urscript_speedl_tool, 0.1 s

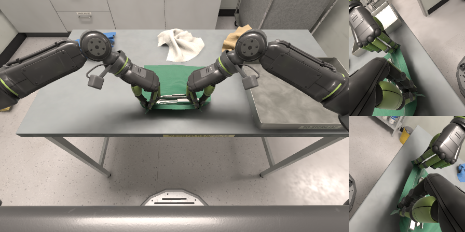R 76 443 323, 0 100 -8, -100 0 1, 0, tips 14 40 126, 22 50 126, 6 51 127, -10 42 56, -22 42 51. L -82 444 323, 1 100 -9, -100 1 0, 0, tips 15 -38 125, 25 -48 125, 8 -49 127, -10 -41 57, -21 -41 52. Base. Head 0 58. Camera 1325, 0 85 53, 100 0 0

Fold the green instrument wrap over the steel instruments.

speedl(in_tool([-0.063, -0.002, -0.030, 0.00, 0.20, 0.00]), a=5) # right
rq_move(255) # right
set_thumb([0.000, 0.000, 0.000]) # right
set_index([0.000, 0.000, 0.000]) # right
set_middle([0.000, 0.000, 0.000]) # right
set_ring([0.000, 0.000, 0.000]) # right
set_little([0.000, 0.000, 0.000]) # right
speedl(in_tool([-0.062, 0.004, -0.040, -0.01, 0.12, -0.01]), a=5) # left
rq_move(254) # left
set_thumb([0.000, 0.000, 0.000]) # left
set_index([0.000, 0.000, 0.000]) # left
set_middle([0.000, 0.000, 0.000]) # left
set_ring([0.000, 0.000, 0.000]) # left
set_little([0.000, 0.000, 0.000]) # left
set_base([0.000, 0.000, 0.00])
set_head([0.00, 0.00])
